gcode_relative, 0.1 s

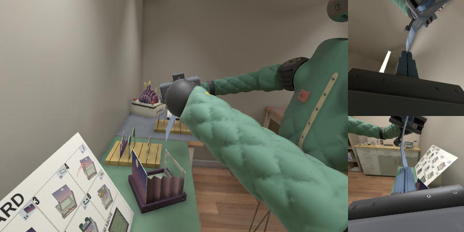R 646 -40 300, 0 100 -1, 96 0 28, 0. L 647 33 408, 0 -100 1, 96 0 -28, 0. Camera 694 681 519, -6 -94 -33, -100 3 8

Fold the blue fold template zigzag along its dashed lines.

T1 G91 G1 X0.0 Y-0.3 Z-0.2 A-0.1 B-4.1 C0.0 S0.0
T2 G91 G1 X0.3 Y0.0 Z-3.2 A0.1 B3.9 C0.0 S0.0
